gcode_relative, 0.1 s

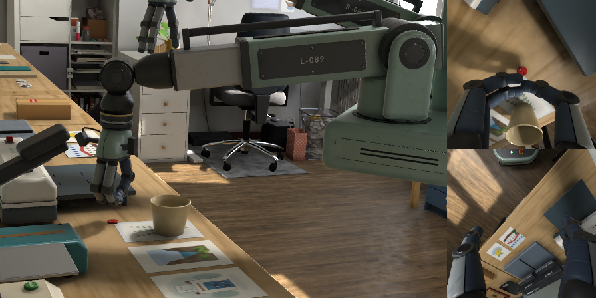R 612 31 306, 0 0 -100, 0 100 0, 126, tips 0 -75 146, 12 74 147, -12 74 147. L 512 403 41, 0 0 -100, 0 -100 0, 0, tips 0 7 130, 12 -6 130, -12 -4 131. Camera -162 1583 486, 35 -91 -24, -92 -38 6

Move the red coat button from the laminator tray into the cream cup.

T2 G91 G1 X0.3 Y-0.6 Z-0.9
T2 M100 (thumb) 0.0 0.9 0.2
T2 M100 (index) 0.0 -1.6 -0.4
T2 M100 (middle) 0.0 -1.3 -0.3
